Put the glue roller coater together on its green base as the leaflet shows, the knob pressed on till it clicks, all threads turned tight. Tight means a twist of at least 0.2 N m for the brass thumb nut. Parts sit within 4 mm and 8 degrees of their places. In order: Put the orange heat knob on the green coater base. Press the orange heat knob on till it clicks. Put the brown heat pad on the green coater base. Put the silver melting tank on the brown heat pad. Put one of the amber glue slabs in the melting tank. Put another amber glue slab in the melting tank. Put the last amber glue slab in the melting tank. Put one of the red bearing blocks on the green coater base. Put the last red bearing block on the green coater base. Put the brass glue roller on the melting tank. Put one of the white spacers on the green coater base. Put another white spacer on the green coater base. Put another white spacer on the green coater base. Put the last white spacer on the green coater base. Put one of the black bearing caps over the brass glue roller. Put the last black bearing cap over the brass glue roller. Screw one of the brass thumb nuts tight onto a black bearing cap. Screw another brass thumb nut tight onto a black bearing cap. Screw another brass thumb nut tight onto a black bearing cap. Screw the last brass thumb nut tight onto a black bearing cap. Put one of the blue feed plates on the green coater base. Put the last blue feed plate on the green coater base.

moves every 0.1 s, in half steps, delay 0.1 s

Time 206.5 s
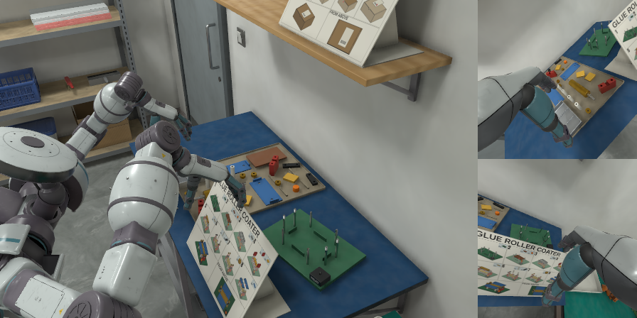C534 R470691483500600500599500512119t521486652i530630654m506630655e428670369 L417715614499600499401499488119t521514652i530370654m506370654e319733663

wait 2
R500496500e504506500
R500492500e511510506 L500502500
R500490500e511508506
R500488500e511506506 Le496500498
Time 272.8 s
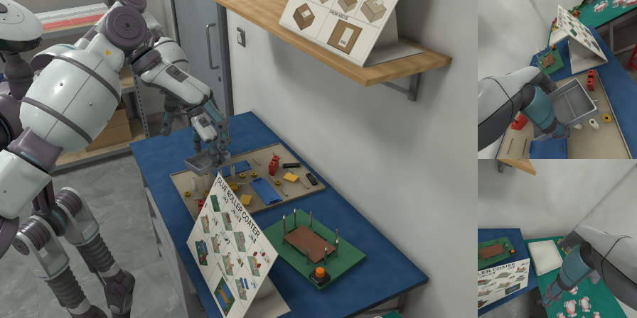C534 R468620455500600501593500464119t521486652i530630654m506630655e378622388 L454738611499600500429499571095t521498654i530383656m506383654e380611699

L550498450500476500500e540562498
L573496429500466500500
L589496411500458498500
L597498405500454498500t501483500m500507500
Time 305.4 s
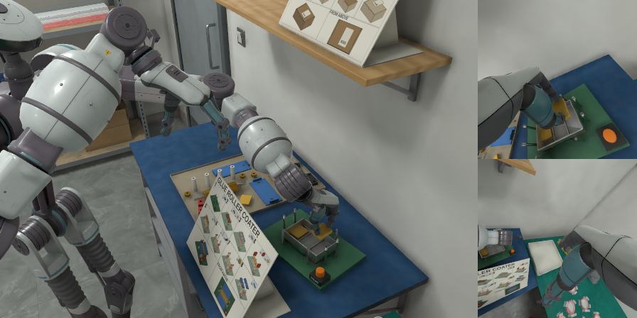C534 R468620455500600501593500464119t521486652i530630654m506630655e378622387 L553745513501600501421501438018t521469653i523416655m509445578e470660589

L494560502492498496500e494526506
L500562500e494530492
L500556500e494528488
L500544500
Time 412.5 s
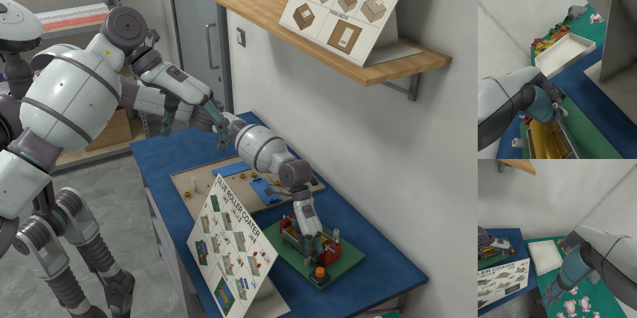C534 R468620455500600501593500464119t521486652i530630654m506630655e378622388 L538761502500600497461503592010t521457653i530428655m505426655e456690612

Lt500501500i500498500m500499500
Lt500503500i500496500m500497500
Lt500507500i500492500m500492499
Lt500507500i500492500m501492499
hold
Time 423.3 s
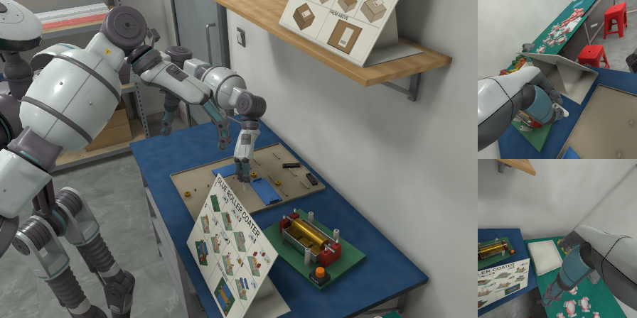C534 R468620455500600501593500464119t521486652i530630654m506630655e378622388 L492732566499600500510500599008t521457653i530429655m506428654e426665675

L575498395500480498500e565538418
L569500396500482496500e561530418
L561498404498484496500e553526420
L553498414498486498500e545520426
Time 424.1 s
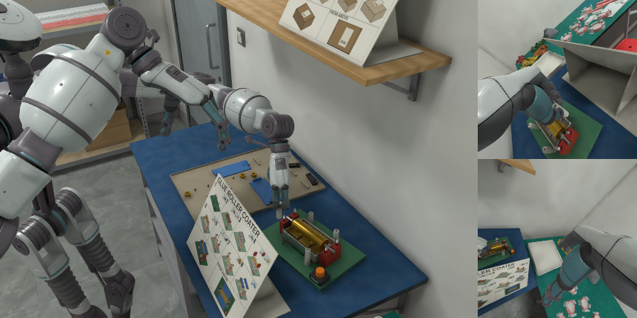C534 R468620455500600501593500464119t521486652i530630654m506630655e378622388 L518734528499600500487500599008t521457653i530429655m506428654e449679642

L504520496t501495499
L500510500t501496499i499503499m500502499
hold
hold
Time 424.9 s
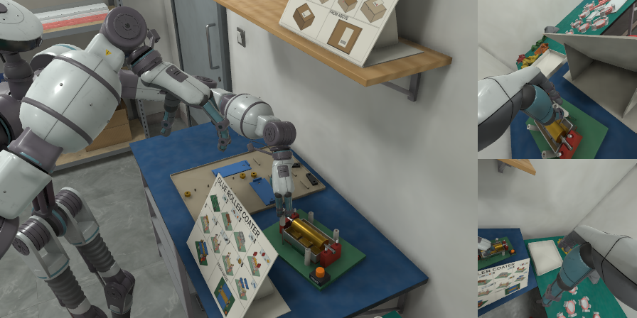C534 R468620455500600501593500464119t521486652i530630654m506630655e378622388 L520738526500600500487500599008t521458653i530429655m506429654e449681640

L500506500498500502500
L500510500
L502512500498500502500
L502512500
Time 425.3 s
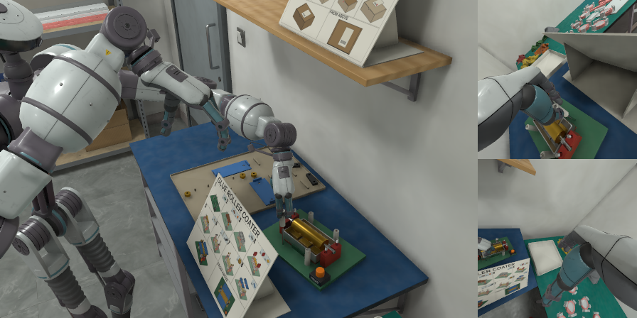C534 R468620455500600501593500464119t521486652i530630654m506630655e378622388 L520739526499600499487501599008t521458653i530429655m506429654e449682640

L500512502498500500500
L500512500
L500512500498500500500
L500510500
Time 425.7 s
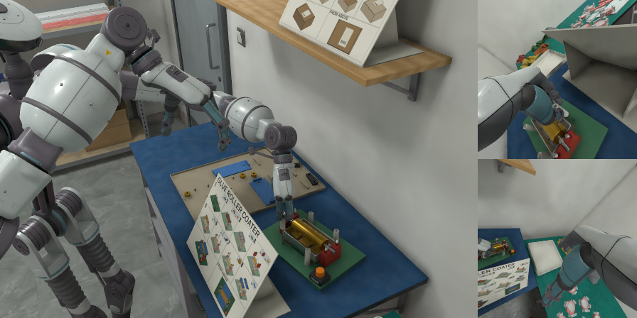C534 R468620455500600501593500464119t521486652i530630654m506630655e378622388 L520742526499600498487502599008t521458653i530429655m506429654e449683639

L500510500
L500508500
hold
hold
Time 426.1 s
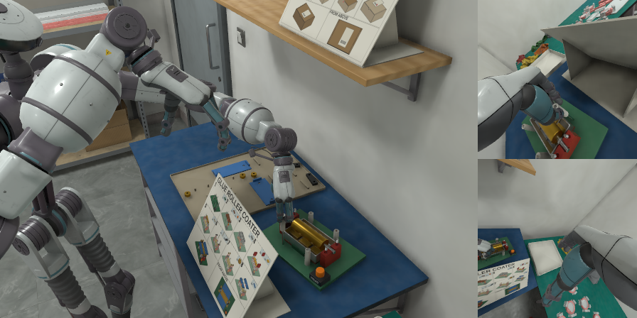C534 R468620455500600501593500464119t521486652i530630654m506630655e378622388 L520744526499600498487502599008t521458653i530429655m506429654e448684639

L500500500
hold
L500508500
L500526500
L500542500
L500550500
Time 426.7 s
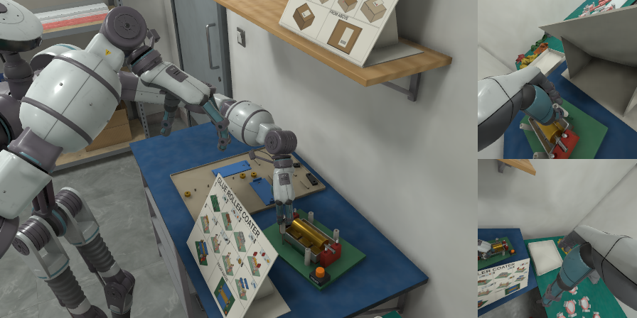C534 R468620455500600501593500464119t521486652i530630654m506630655e378622388 L520748526499600498487502599008t521458653i530429655m506429654e448685639

L500548500e496514494
L500546500e498512494
L500540500
L498530500
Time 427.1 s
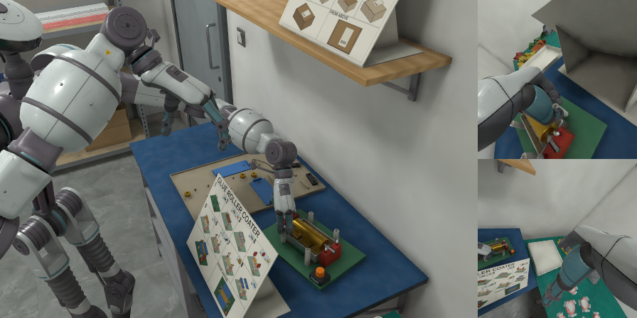C534 R468620455500600501593500464119t521486652i530630654m506630655e378622388 L520758526499600498487502599008t521457653i530429655m506428654e447689637

L500516502
L500506502t501494499
Lt500496499
Lt501495499i500503499
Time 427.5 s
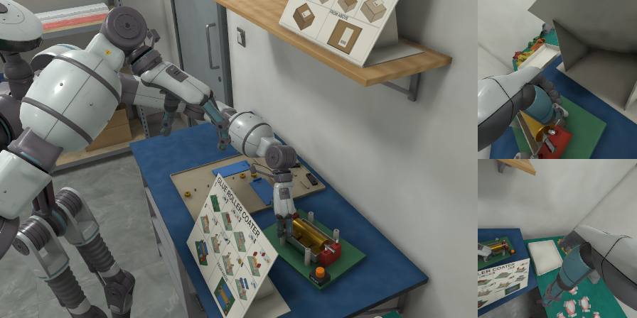C534 R468620455500600501593500464119t521486652i530630654m506630655e378622388 L520761526499600497487502599008t521457653i530429655m506428654e446691636

L500502500t501494498m500503499
Lt500497499i500502499m500502499
Lt500499500i500501500m501500500
Lt500501500i500499500m500499500
Lt500501500m500499500
Lt500501500i500499500m500499500
Lt500501500i500498500m500498500
Lt500505500i500495500m500495500
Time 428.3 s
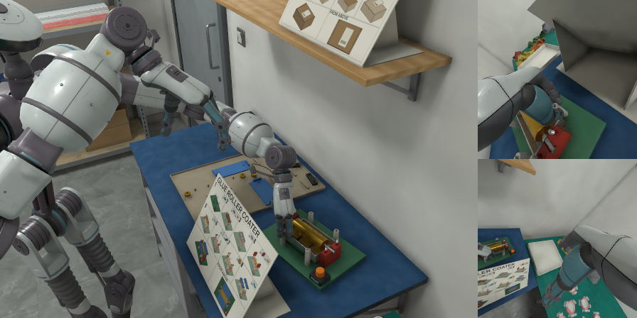C534 R468620455500600501593500464119t521486652i530630654m506630655e378622387 L520761526499600498487502599011t521458653i530428655m506427654e446691636

Lt500508500i500490500m500490500
Lm500493500
Li500495500m500497501
hold
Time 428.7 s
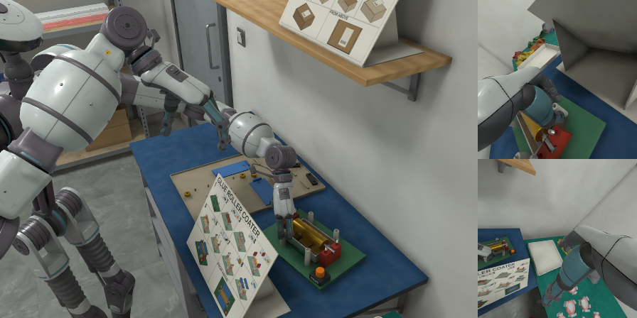C534 R468620455500600501593500464119t521486652i530630654m506630655e378622387 L520761526499600498487502599026t521465653i530419655m506418654e446691636

hold
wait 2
L500490500
L500470500
L500452500
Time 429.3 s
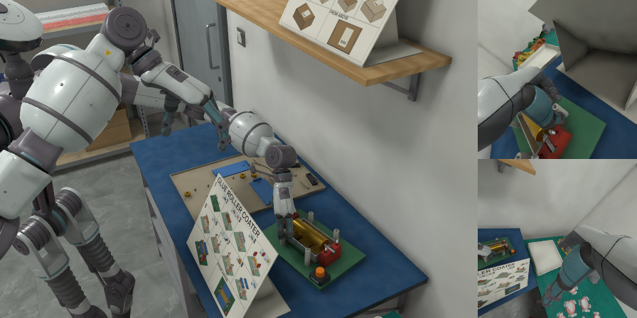C534 R468620455500600501593500464119t521486652i530630654m506630655e378622387 L520760526499600498487502599028t521466653i530418655m506418655e447691637

L500440500
L500448500
L500472500
hold
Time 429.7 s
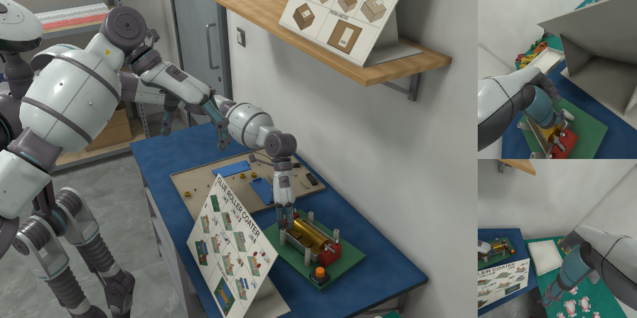C534 R468620455500600501593500464119t521486652i530630654m506630655e378622388 L520748526499600498487502599028t521466653i530418655m506418655e447686639

hold
hold
hold
hold
Lt500504501i499494501m500503498
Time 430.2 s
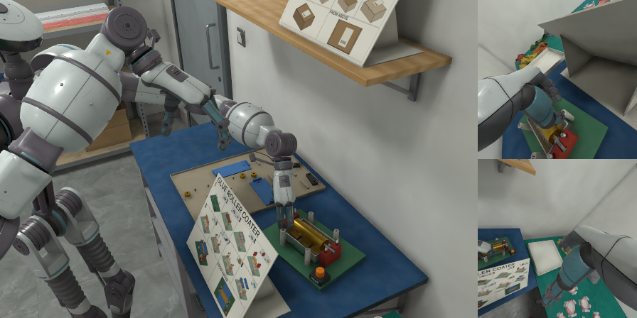C534 R468620455500600501593500464119t521486652i530630654m506630655e378622387 L520748526499600498487502599028t521466653i530418655m506418655e448686639

Lt500517503i497479503m501517485
Lt500532502i494469501m502526464
Lt501535499i493463496m502521450
Lt501530496i495474495m502508459
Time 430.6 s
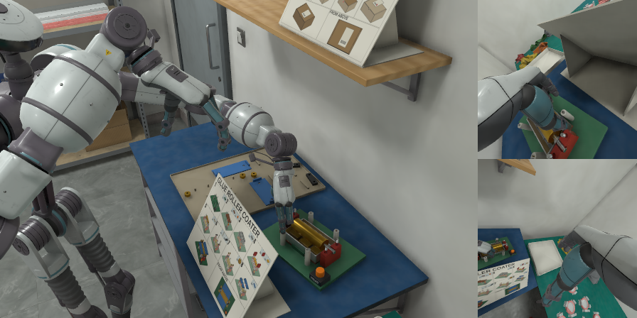C534 R468620455500600501593500464119t521486652i530630654m506630655e378622387 L520748526499600498487502599054t521491656i525391657m507442626e448686639

hold
Lm500500492
Li500499500
hold
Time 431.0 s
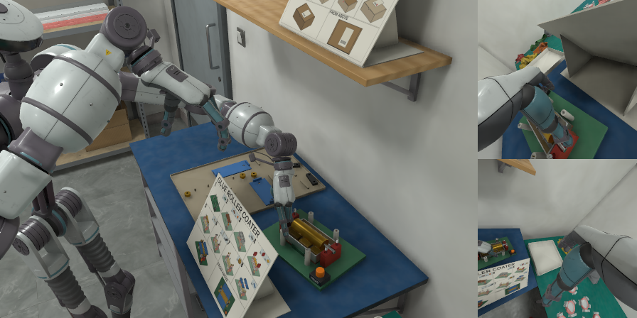C534 R468620455500600501593500464119t521486652i530630654m506630655e378622387 L520748526499600498487502599085t522513652i522371652m508445594e448686639

hold
hold
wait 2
L502500526500484500500t500493502i500508502
L504500552500468498500t500490502i500512502
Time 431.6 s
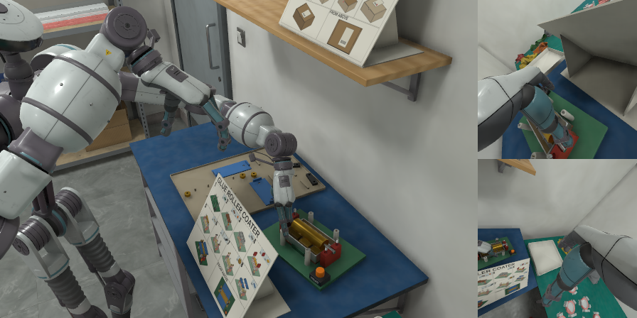C534 R468620455500600501593500464119t521486652i530630654m506630655e378622387 L520748526499600498486502599085t522513652i522371653m508446593e448686639

L503500578498456498500t500488501i500513501e461472578
L503500588498446498500t500489500i500510500e455468584
L505496588498442498500t499491500i499509500
L503502582498442498500t500491500i500510500
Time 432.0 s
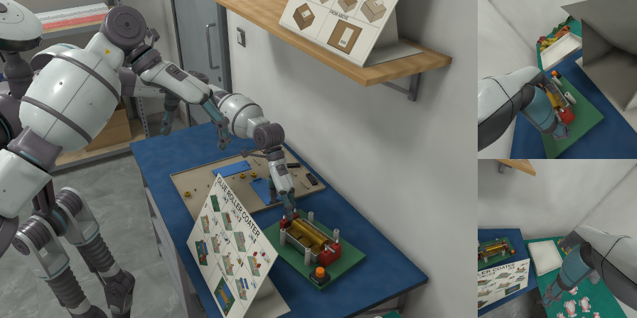C534 R468619455500600501593500464119t521486652i530630654m506630655e378622388 L521748543501600497451503587062t522498654i522387655m508446593e440681653

L507500578498440498500t500490500i500511500
L505500574498440498500t500490500i500511500
L503500574498440498500t500491500i500510500
L503500572498440498500t500491500i500510500
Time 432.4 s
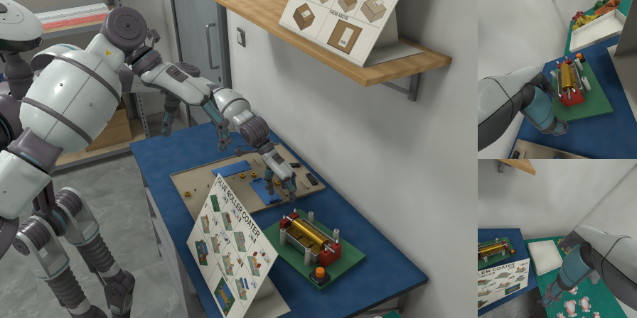C534 R468620455500600501593500464119t521486652i530630654m506630655e378622387 L522748560504600497418505558043t521487654i521401655m508446593e431678666

L505500570498440498500t500491500i501511500
L507502570498440498500t500491500i500505500
L507502570498440498500t500490500i500505500e486498514
L506502568498440500500t500498499i500504499m500500499
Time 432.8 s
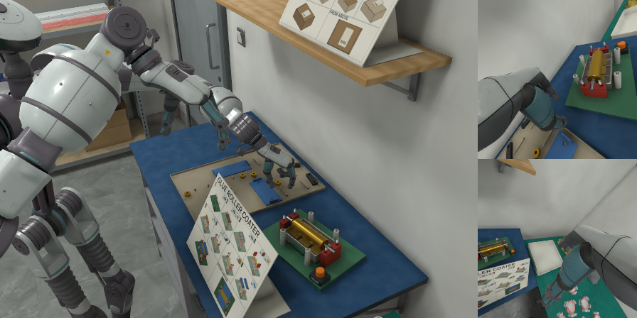C534 R468620455500600501593500464119t521486652i530630654m506630655e378622388 L524748576507600496402507516027t521476654i522411655m508446593e424677672

L506502568498440500500i500501500m501500500
L506500568498440500500t500499500i500501500
L503502570498440500500
L503504570498438500500t500494499i500505499m500500497
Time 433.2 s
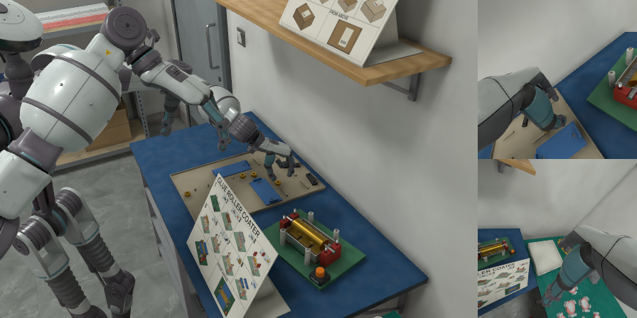C534 R468620455500600501593500464119t521486652i530630654m506630655e378622387 L525748591509600497404508472023t521473653i522413655m509446593e422677674

L505502570498438500500t500498500i500501500m499500500
L507502570498440500500t500498500i500501500e506510490
L505504572498440500500t500501501i500498501e508508490
L505502574496440500500
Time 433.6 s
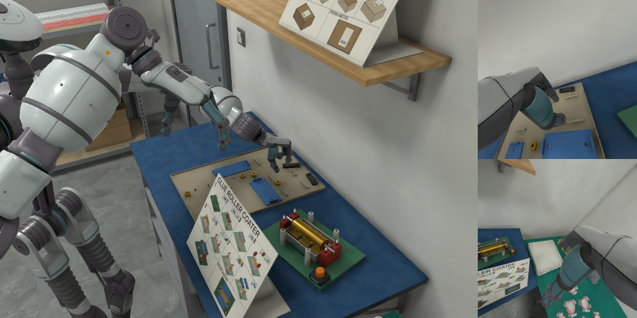C534 R468620455500600501593500464119t521486652i530630654m506630655e378622387 L526748606512599498427508433019t522470653i523415654m508446593e421679674

L505504576496440502500i500499500
L507502580496438502500
L505506582494438502500
L505510586494440502500
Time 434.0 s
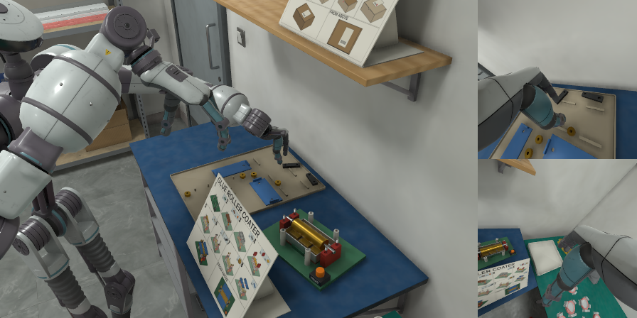C534 R468620455500600501593500464119t521486652i530630654m506630655e378622387 L527748623513599500464504407020t521471654i523414655m508446593e422682672

L505518586496444502500e506510488
L505530580496450502500e506510488
L506540564496470500500
L502550546500490500500
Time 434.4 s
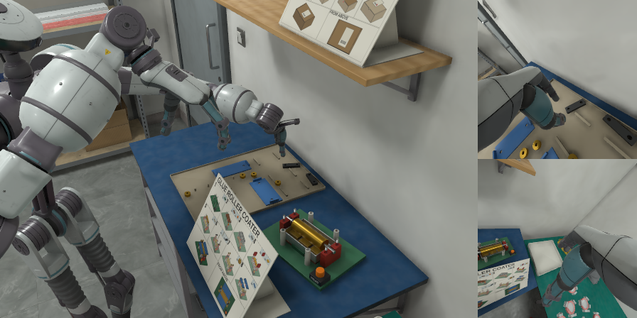C534 R468620455500600501593500464119t521486652i530630654m506630655e378622388 L529752641513599500502500400020t521471654i523414655m508446593e423684670

L502546528
L500538514
L500532506
L500528502
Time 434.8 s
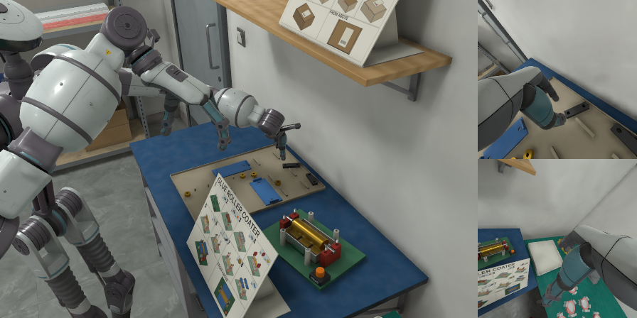C534 R468620455500600501593500464119t521486652i530630654m506630655e378622387 L529761647513599501503500400020t521471654i523414655m508446593e422686670

L500518500
hold
hold
hold
L502506500500500504500
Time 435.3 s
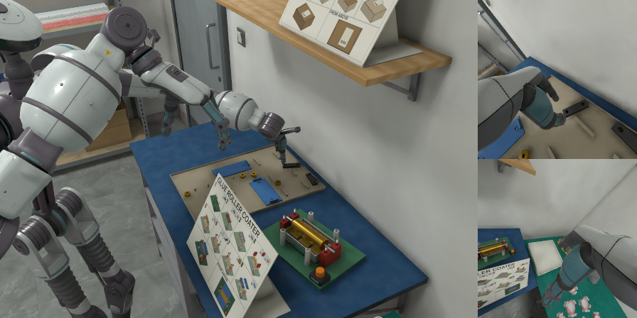C534 R468620455500600501593500464119t521486652i530630654m506630655e378622388 L529765647514599501503500400020t521471654i523414655m508446593e421688669

L508514498498500508500
L512518498498500510500
L512520498500500512500
L510528496500500514500
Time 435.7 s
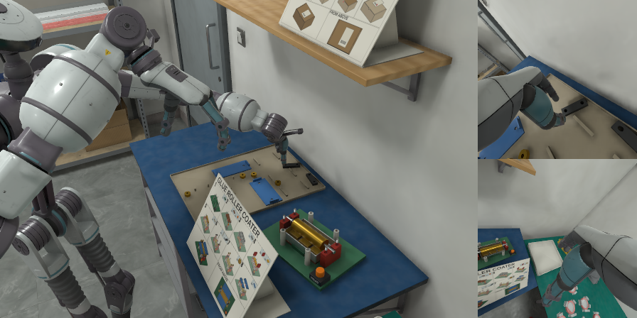C534 R468620455500600501593500464119t521486652i530630654m506630655e378622388 L530767647509600500503500400020t521471654i523414655m508446593e424690666

L510536498500500512500
L506536498
L502528500
L500514500
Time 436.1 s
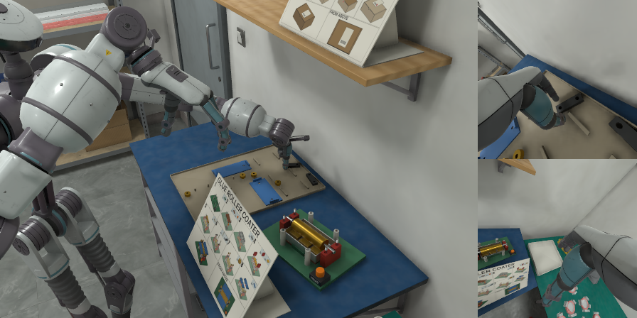C534 R468620455500600501593500464119t521486652i530630654m506630655e378622388 L532774646500600499503499400020t521471654i523414655m508446593e427694660

hold
hold
hold
L502506498t500496499i499500500
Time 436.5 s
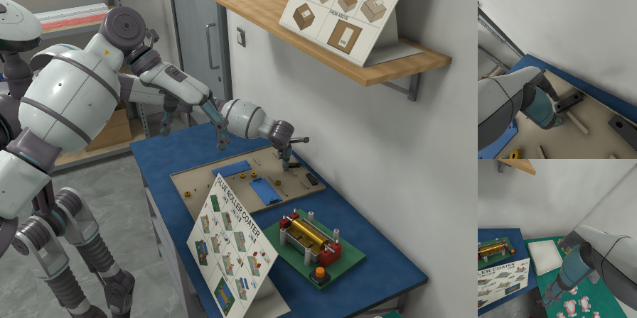C534 R468620455500600501593500464119t521486652i530630654m506630655e378622388 L531775646501600500503500400020t522471654i523414654m508446593e427694659

L502504498t500493499i500504500
Lt500490500i501508501
Lt499490500i501511500
Lt500501500i501504499
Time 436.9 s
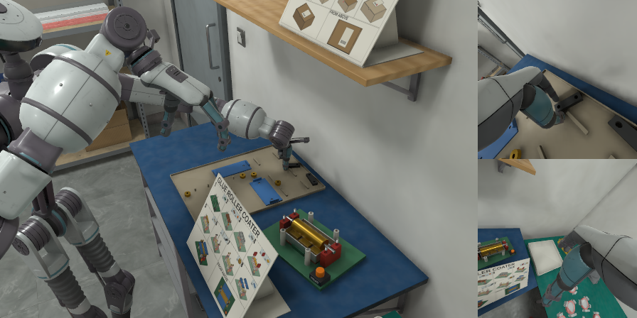C534 R468620455500600501593500464119t521486652i530630654m506630655e378622388 L532775646501600500503500400013t522464653i522415655m508446593e427694659

L500506496t500496499i501509498m500500499
Lt501493498i502512497m500501496
hold
Lm500500496
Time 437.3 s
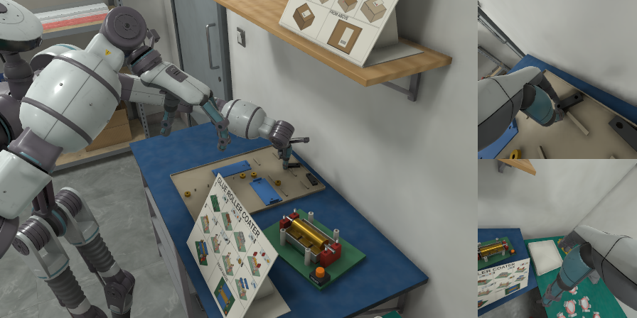C534 R468620455500600501593500464119t521486652i530630654m506630655e378622388 L532775646501600501503501400006t521459653i523420655m508446591e427694659

Lm501500496
Lm501500496
Lm500500496
L500502498m500500496
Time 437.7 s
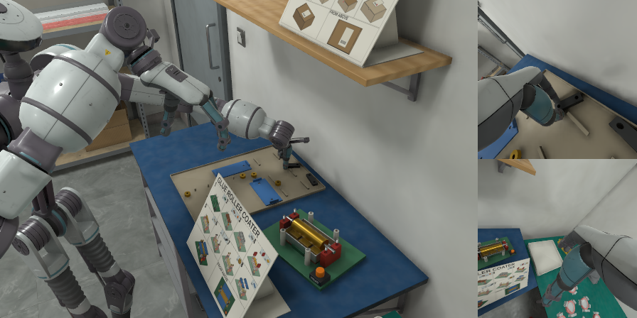C534 R468620455500600501593500464119t521486652i530630654m506630655e378622387 L532775646501600500503500400005t522459653i523421655m509447586e427694659

L500498498
L500490498i501508498m500500497
L502470500e504482510
L502446502t501493498m500499498
